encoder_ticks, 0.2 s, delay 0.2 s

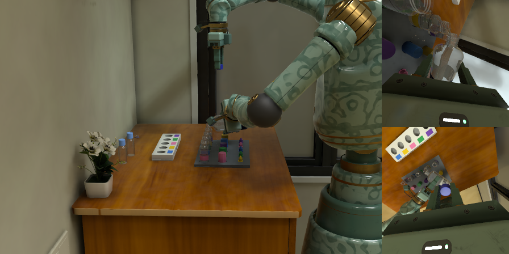R joints 123 32 -116 97 -97 91 -143, 501 -162 295, -1 0 -100, -10 -99 0, 24. L joints 51 21 -81 94 35 -27 -61, 469 -101 92, 39 -79 -47, 24 -40 88, 59. Torso joints 312. Base. Camera 143 1578 520, 25 -93 -25, -97 -26 -2
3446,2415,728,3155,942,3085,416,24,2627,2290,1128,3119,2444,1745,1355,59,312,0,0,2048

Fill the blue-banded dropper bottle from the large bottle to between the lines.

3446,2415,728,3155,942,3085,416,14,2595,2280,1152,3135,2365,1691,1351,53,312,0,0,2048
